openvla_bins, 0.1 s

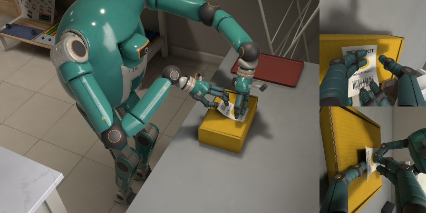R 243 -14 1336, 85 43 30, 48 -44 -76, 19, tips 0 -20 146, 12 16 146, -12 15 147. L 297 24 1314, -8 92 39, -44 32 -84, 25, tips 0 22 145, 12 -21 146, -12 -20 146. Base. Camera 1835, -8 -73 -68

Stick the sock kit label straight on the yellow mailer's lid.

127 128 128 128 128 128 37 128 128 128 128 128 128 128 128 128 128 128 128 128 128 128 72 128 128 128 128 128 128 128 128 128 128 128 128
